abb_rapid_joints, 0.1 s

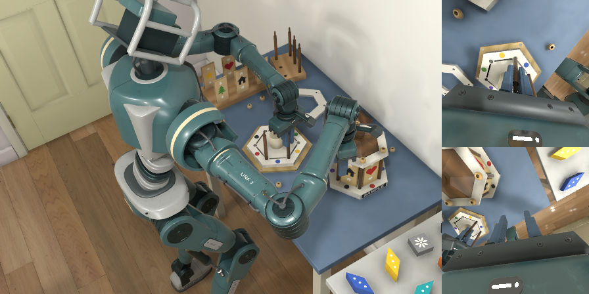R joints 108 89 -94 118 -83 102 -126, 339 -411 243, 0 0 -100, -42 -91 0, 36. L joints 81 -12 -94 79 -98 86 8, 356 -154 104, 0 0 -100, -99 -11 0, 10. Torso joints 406. Base. Camera -324 -1111 1413, 28 61 -74, 84 -53 -12
T_ROB_R: MoveAbsJ [107.8,89.0,-94.4,117.8,-83.5,101.6,-125.8], vmax, fine, tool0;
T_ROB_R: g_MoveTo 36.3;
T_ROB_L: MoveAbsJ [81.4,-12.0,-94.2,79.2,-98.0,86.0,7.8], vmax, fine, tool0;
T_ROB_L: g_MoveTo 10.4;
Set_torso [405.6];
Set_base [0.0,0.0,0.0];

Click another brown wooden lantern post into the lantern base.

T_ROB_R: MoveAbsJ [107.8,88.9,-94.3,117.6,-83.4,101.8,-125.8], vmax, fine, tool0;
T_ROB_L: MoveAbsJ [81.3,-11.9,-94.4,79.1,-97.8,86.0,7.9], vmax, fine, tool0;
T_ROB_L: g_MoveTo 0.2;
Set_base [-0.1,0.0,0.0];
